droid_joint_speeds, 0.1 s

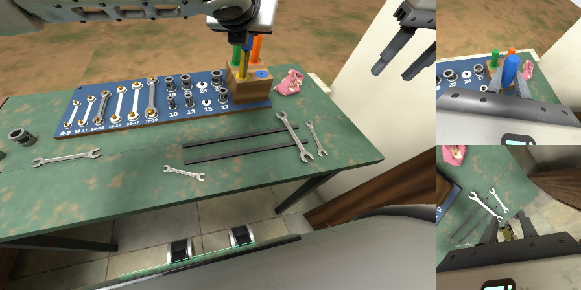R joints 102 85 -74 111 -78 116 -120, 330 -408 215, 0 0 -100, -51 -86 0, 43. L joints 104 2 -91 93 48 -64 79, 506 -168 240, 73 -45 -52, -49 -87 6, 26. Torso joints 326. Base. Head -12 55. Camera 111 -15 388, 56 -12 -82, -21 -98 0

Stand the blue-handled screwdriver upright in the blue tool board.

[-0.02, 0.01, -0.01, 0.02, -0.01, -0.02, 0.01, 0.61, -0.07, -0.65, -0.11, -0.89, -0.43, 0.34, -0.07, 1.00, 0.009, 0.000, 0.000, 0.00, 0.00, 0.00]
